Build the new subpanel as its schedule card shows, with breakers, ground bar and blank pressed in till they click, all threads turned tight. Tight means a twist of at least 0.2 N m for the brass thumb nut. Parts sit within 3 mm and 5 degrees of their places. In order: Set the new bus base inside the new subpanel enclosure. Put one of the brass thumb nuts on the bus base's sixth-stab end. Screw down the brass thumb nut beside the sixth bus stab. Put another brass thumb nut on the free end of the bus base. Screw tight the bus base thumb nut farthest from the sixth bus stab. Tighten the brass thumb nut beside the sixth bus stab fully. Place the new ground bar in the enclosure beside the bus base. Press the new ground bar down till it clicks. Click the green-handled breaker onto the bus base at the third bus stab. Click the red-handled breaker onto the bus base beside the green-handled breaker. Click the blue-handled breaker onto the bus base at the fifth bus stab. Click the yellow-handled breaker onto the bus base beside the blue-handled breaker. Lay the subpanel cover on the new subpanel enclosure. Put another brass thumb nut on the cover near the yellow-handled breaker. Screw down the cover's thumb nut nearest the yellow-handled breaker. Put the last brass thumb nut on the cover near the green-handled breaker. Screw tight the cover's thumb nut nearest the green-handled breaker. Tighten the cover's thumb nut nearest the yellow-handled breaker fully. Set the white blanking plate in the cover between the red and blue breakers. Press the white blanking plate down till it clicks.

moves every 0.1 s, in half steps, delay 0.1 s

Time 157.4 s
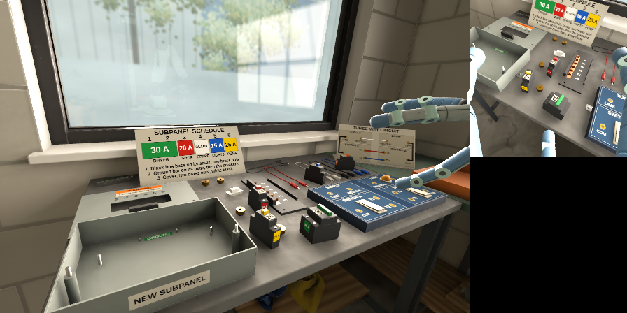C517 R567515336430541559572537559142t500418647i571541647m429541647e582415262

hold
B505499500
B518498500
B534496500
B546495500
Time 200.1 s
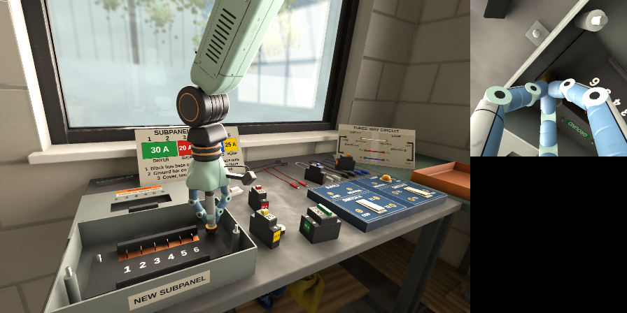C517 R491569355507600504430508429000t500492645i506503644m494503644e527439316

R500500500491384496500i503502502
R500502500493384496500
R500504500493384496500
R500510500493392496500
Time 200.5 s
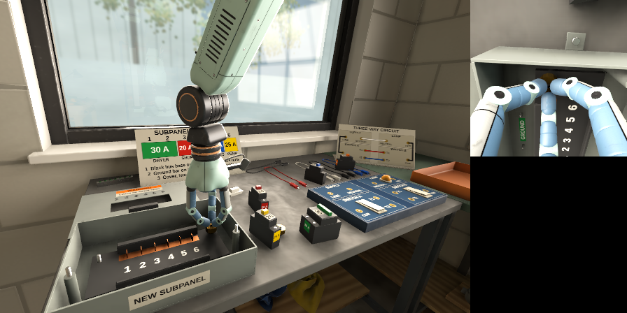C517 R491569355507600504509503400005t500489647i509506646m491505646e527439316

R500520500497432497500
R500526500500484500500
R500528498502546500500m499500501
R502528498503594503500t500498501m499500502
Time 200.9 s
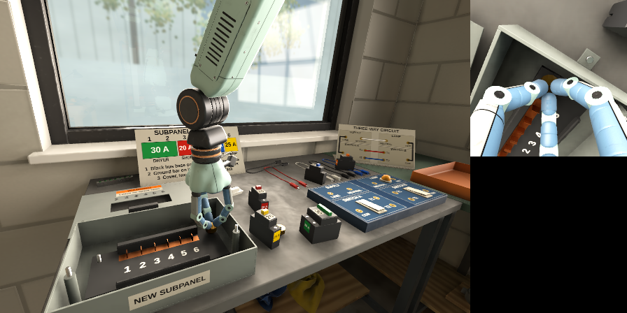C517 R491570355506600505543502410005t500490646i510506646m491506645e526439316

R502528498505614503500t500502500i496498499m501499500
R500528500505618503500t500506497i490495495m507496496
R500528500508620502500t500512494i484492491m513493492
R500526500507620504500t500512493i484491490m513492491
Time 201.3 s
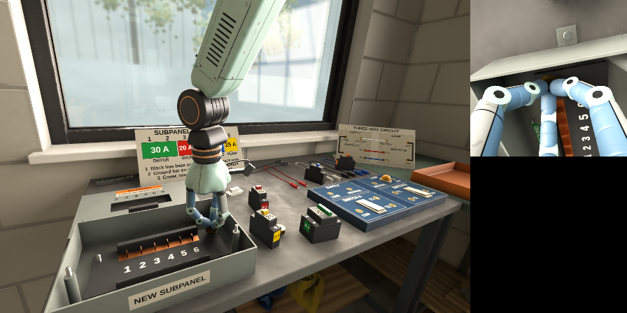C517 R491571356506600504462506408001t500491645i508505644m494504644e526440316

R498524498507618504500t500513493i483491490m513492491
R498524498505620503500t500513493i482491489m513492490
R497522497505618505500
R496522499507620506500
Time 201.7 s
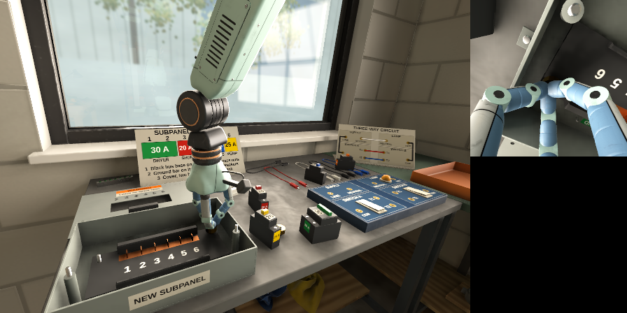C517 R491571356507600504405508470000t500493644i506502643m495502643e526440316

R496522499507620506500
R496522501509618506500
R496522501509618506500
R495522503509620506500
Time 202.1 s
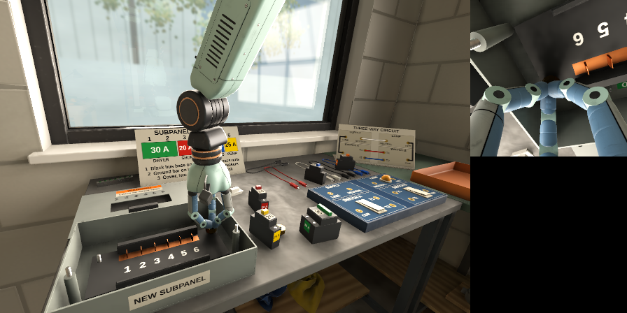C517 R491571355507600504415504553000t500493643i506502643m495503643e526440316

R497522503509622504500
R497522505509620504500
R497524505509618504500
R499524506509618504500
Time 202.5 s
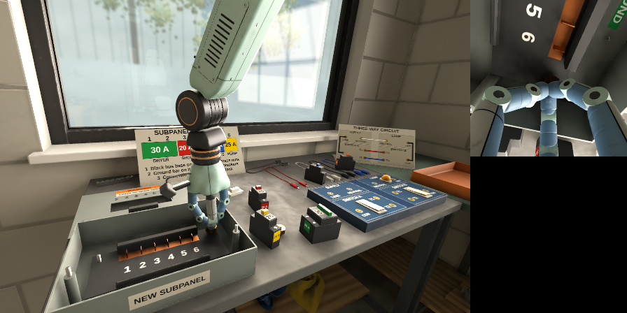C517 R491571354507600503488498599000t500493643i506503643m495503643e526440316

R501524506509618504500
R503524507510618502500
R505522505510620502500
R505522503510620502500
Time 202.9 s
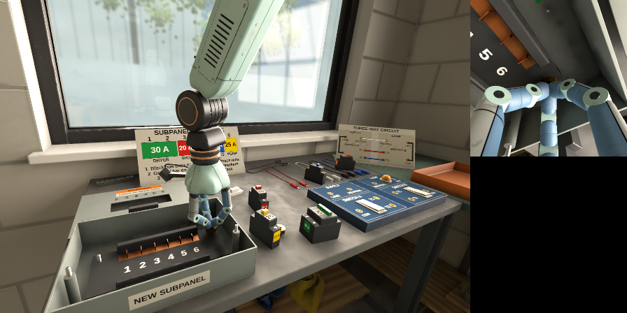C517 R490571355506600504568493573000t500494643i506503643m495503643e526440316

R505522503508620502500
R506522501508620502500
R506522501508620502500
R506522501506612501500
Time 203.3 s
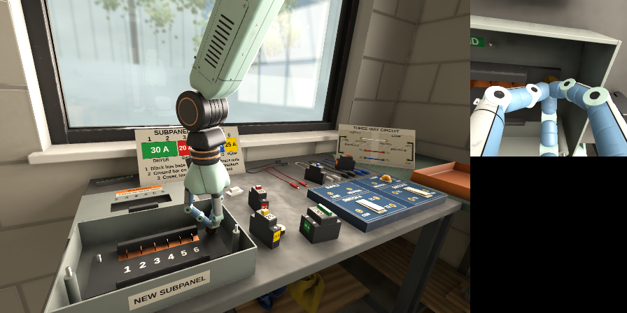C517 R490571355506600504600495494000t500494642i506503643m495504643e526440316

R506522499502570500500
R506522499500526498500
hold
hold
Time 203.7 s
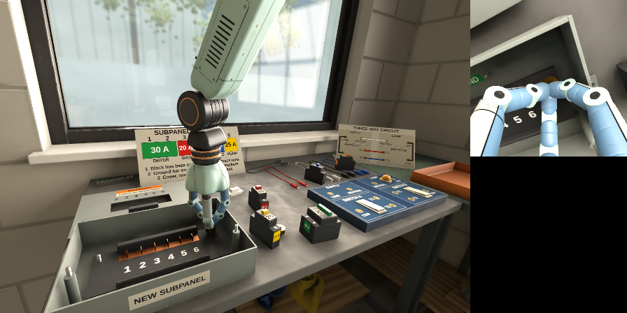C517 R490571356505600504589497454000t500494642i506503643m495504643e526440317

R507506497
R507492497499494496500t500507497i489493493m510494494
R504490499497454495500t500500501i498499499m501499500
R500492498495410497500t500495502i505503502m495503503
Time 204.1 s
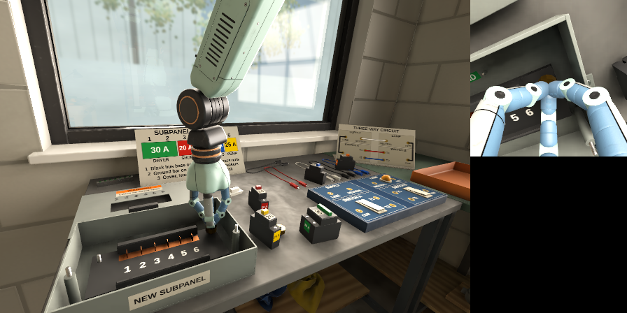C517 R491570355507600504592495460000t500493644i506503644m494503643e527439316

R498498500493388496500t500495502i505503502m495503503
R500500500491384496500i504503502
R500500500491384496500
R500500500493386496500m499501501
